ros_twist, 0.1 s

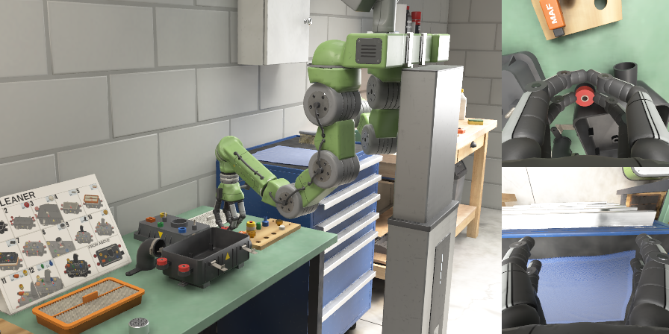R 422 -561 1059, 0 0 -100, 0 100 0, 126, tips 18 -74 147, 18 74 147, -18 74 147, -18 -74 147. L 476 106 869, -1 -1 -100, -97 25 0, 0, tips 18 7 142, 18 -5 141, -18 -19 146, -18 18 146. Base. Camera -571 1535 1480, 55 -81 -23, -83 -56 1

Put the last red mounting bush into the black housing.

right_twist: {linear: {x: 0.000, y: 0.000, z: 0.000}, angular: {x: 0.00, y: 0.00, z: 0.00}}
right_gripper: {position: 0.126}
right_thumb: {thumb_x: 0.000, thumb_y: 0.000, thumb_z: 0.000}
right_index: {index_x: 0.000, index_y: 0.000, index_z: 0.000}
right_middle: {middle_x: 0.000, middle_y: 0.000, middle_z: 0.000}
right_ring: {ring_x: 0.000, ring_y: 0.000, ring_z: 0.000}
left_twist: {linear: {x: -0.001, y: -0.003, z: -0.021}, angular: {x: 0.00, y: 0.00, z: 0.00}}
left_gripper: {position: 0.000}
left_thumb: {thumb_x: 0.000, thumb_y: 0.036, thumb_z: 0.022}
left_index: {index_x: 0.000, index_y: -0.053, index_z: 0.033}
left_middle: {middle_x: 0.000, middle_y: -0.040, middle_z: 0.034}
left_ring: {ring_x: 0.000, ring_y: 0.031, ring_z: 0.027}
cmd_vel: {linear: {x: 0.000, y: 0.000}, angular: {z: 0.00}}
